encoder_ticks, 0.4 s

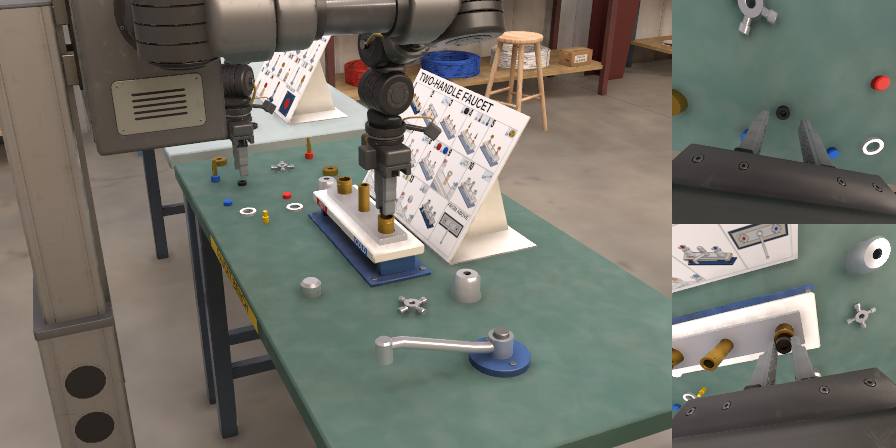R joints 90 4 -112 104 -68 -6 8, 432 -40 982, 0 0 -100, 1 -100 0, 21. L joints 79 76 -123 121 -51 -23 -54, 288 467 904, 0 0 -100, -1 -100 0, 41. Torso joints 883. Base. Camera -69 -1150 1505, 31 85 -42, 94 -35 -2
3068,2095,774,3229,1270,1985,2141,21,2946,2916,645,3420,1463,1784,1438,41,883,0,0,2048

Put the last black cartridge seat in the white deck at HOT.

3068,2095,774,3229,1270,1985,2142,0,2935,2917,642,3408,1479,1782,1430,41,883,0,0,2048
